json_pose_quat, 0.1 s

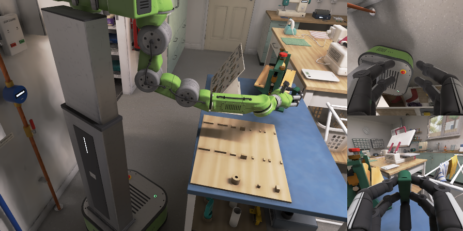R 531 -662 1045, 95 -30 -8, -31 -95 -4, 17, tips 18 -17 145, 18 16 145, -18 14 146, -18 -16 146. L 135 387 553, -6 -20 -98, 98 19 -10, 40, tips 18 28 147, 18 -27 147, -18 -27 147, -18 27 147. Base. Camera -596 -786 1574, 67 48 -56, 60 -80 3
{"right": {"position": [0.531, -0.662, 1.045], "rotation": [0.090, 0.725, -0.130, 0.671], "gripper": 0.017, "thumb": [0.018, -0.017, 0.145], "index": [0.018, 0.016, 0.145], "middle": [-0.018, 0.014, 0.146], "ring": [-0.018, -0.016, 0.146]}, "left": {"position": [0.135, 0.387, 0.553], "rotation": [0.040, 0.630, 0.770, -0.096], "gripper": 0.040, "thumb": [0.018, 0.028, 0.147], "index": [0.018, -0.027, 0.147], "middle": [-0.018, -0.027, 0.147], "ring": [-0.018, 0.027, 0.147]}, "base": [0.000, 0.000, 0.000]}

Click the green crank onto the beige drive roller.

{"right": {"position": [0.550, -0.622, 1.014], "rotation": [0.044, 0.769, -0.067, 0.634], "gripper": 0.002, "thumb": [0.018, 0.020, 0.120], "index": [0.018, -0.034, 0.105], "middle": [-0.018, -0.036, 0.103], "ring": [-0.018, 0.035, 0.105]}, "left": {"position": [0.134, 0.387, 0.553], "thumb": [0.018, 0.029, 0.147], "index": [0.018, -0.028, 0.147], "middle": [-0.018, -0.028, 0.147], "ring": [-0.018, 0.028, 0.147]}}
